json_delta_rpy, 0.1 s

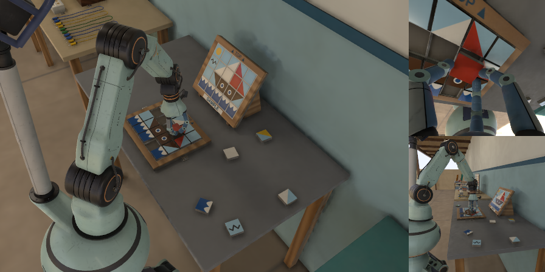R 399 72 63, -6 -16 -99, -33 -93 17, 37, tips 0 -54 147, 12 6 147, -11 6 146. Base. Camera -298 -577 1074, 54 40 -74, 60 -80 1

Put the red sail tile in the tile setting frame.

{"arm": {"position": {"x": -0.6, "y": 0.0, "z": -1.5}, "grip": 0.16}}
